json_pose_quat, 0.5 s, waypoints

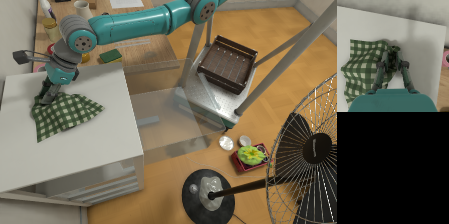R 1138 -486 906, 58 -33 -74, -50 -87 -1, 20. Camera 1266 -48 1392, -50 -14 -86, -46 88 12
{"arm": {"position": [1.138, -0.486, 0.906], "rotation": [0.089, 0.902, -0.241, 0.346], "gripper": 0.020}}

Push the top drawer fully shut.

{"arm": {"position": [1.137, -0.485, 0.913], "rotation": [0.089, 0.904, -0.242, 0.342], "gripper": 0.050}}
